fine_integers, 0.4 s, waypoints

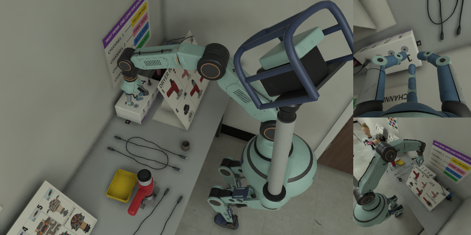R 594 57 172, 5 0 -100, 74 68 4, 27, tips 0 -22 147, 18 11 146, -18 11 147. Base. Camera 53 814 1276, 23 -54 -81, -92 -39 0
59401,5722,17213,12479,28371,352,2666,0,-2151,14654,1836,1075,14640,-1828,1072,14661,0,0,0

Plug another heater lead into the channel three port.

59183,10672,13148,297,31175,-172,2687,0,-2179,14700,1866,1099,14653,-1815,1045,14689,-52,22,0
